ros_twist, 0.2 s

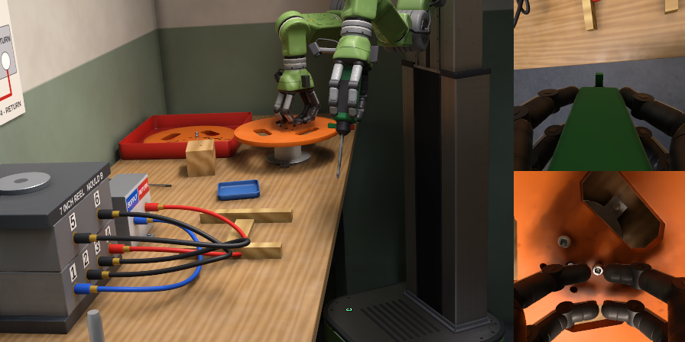R 319 -22 95, 3 6 -100, -97 -24 -5, 9, tips 19 -14 131, 18 11 131, -18 9 130, -18 -9 130. L 443 524 251, 31 28 -91, -56 -72 -42, 35, tips 19 25 146, 18 -26 146, -18 -25 146, -18 24 146. Base. Camera 1111 1886 617, -31 -90 -30, -93 35 -7

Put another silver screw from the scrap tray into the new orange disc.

right_twist: {linear: {x: 0.000, y: 0.000, z: 0.000}, angular: {x: 0.00, y: 0.00, z: 0.00}}
right_gripper: {position: 0.017}
right_thumb: {thumb_x: 0.000, thumb_y: -0.005, thumb_z: 0.000}
right_index: {index_x: 0.000, index_y: 0.007, index_z: 0.001}
right_middle: {middle_x: 0.000, middle_y: 0.017, middle_z: 0.005}
right_ring: {ring_x: 0.000, ring_y: -0.012, ring_z: 0.005}
left_twist: {linear: {x: 0.000, y: 0.000, z: 0.000}, angular: {x: 0.00, y: 0.00, z: 0.00}}
left_gripper: {position: 0.020}
left_thumb: {thumb_x: 0.000, thumb_y: 0.000, thumb_z: 0.000}
left_index: {index_x: 0.000, index_y: 0.000, index_z: 0.000}
left_middle: {middle_x: 0.000, middle_y: 0.000, middle_z: 0.000}
left_ring: {ring_x: 0.000, ring_y: 0.000, ring_z: 0.000}
cmd_vel: {linear: {x: 0.000, y: 0.000}, angular: {z: 0.00}}
